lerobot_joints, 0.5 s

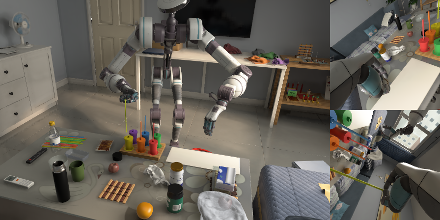R joints 18 39 -5 125 -12 -12 -34, 683 -310 365, 94 -34 -5, 35 93 14, 0, tips 24 47 133, 27 67 136, 9 55 83. L joints 75 45 -51 92 62 -55 -6, 799 209 219, 0 0 -100, -77 64 0, 21, tips 21 -37 153, 30 -79 155, 6 -79 155. Torso joints 348. Camera 2145 -167 967, -91 7 -41, 6 100 3
{"right_j1.pos": 18.3, "right_j2.pos": 39.4, "right_j3.pos": -5.2, "right_j4.pos": 124.9, "right_j5.pos": -12.2, "right_j6.pos": -11.5, "right_j7.pos": -34.1, "right_grip.pos": 0, "right_thumb_x.pos": 24.0, "right_thumb_y.pos": 46.8, "right_thumb_z.pos": 133.3, "right_index_x.pos": 27.4, "right_index_y.pos": 67.5, "right_index_z.pos": 135.9, "right_middle_x.pos": 8.5, "right_middle_y.pos": 54.9, "right_middle_z.pos": 83.1, "left_j1.pos": 74.9, "left_j2.pos": 44.8, "left_j3.pos": -51.1, "left_j4.pos": 91.6, "left_j5.pos": 62.0, "left_j6.pos": -54.6, "left_j7.pos": -6.3, "left_grip.pos": 18, "left_thumb_x.pos": 21.1, "left_thumb_y.pos": -37.3, "left_thumb_z.pos": 152.8, "left_index_x.pos": 30.2, "left_index_y.pos": -79.1, "left_index_z.pos": 154.6, "left_middle_x.pos": 5.6, "left_middle_y.pos": -78.8, "left_middle_z.pos": 154.5, "t1.pos": 347.6}

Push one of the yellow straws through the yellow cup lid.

{"right_j1.pos": 20.7, "right_j2.pos": 38.5, "right_j3.pos": -7.6, "right_j4.pos": 124.3, "right_j5.pos": -12.6, "right_j6.pos": -12.8, "right_j7.pos": -34.7, "right_grip.pos": 0, "right_thumb_x.pos": 24.2, "right_thumb_y.pos": 49.1, "right_thumb_z.pos": 131.5, "right_index_x.pos": 27.7, "right_index_y.pos": 65.0, "right_index_z.pos": 134.7, "right_middle_x.pos": 8.5, "right_middle_y.pos": 54.9, "right_middle_z.pos": 83.0, "left_j1.pos": 74.8, "left_j2.pos": 44.8, "left_j3.pos": -51.1, "left_j4.pos": 91.6, "left_j5.pos": 62.0, "left_j6.pos": -54.5, "left_j7.pos": -6.3, "left_grip.pos": 18, "left_thumb_x.pos": 21.0, "left_thumb_y.pos": -37.0, "left_thumb_z.pos": 152.9, "left_index_x.pos": 30.2, "left_index_y.pos": -79.3, "left_index_z.pos": 154.6, "left_middle_x.pos": 5.6, "left_middle_y.pos": -79.0, "left_middle_z.pos": 154.6, "t1.pos": 347.6}
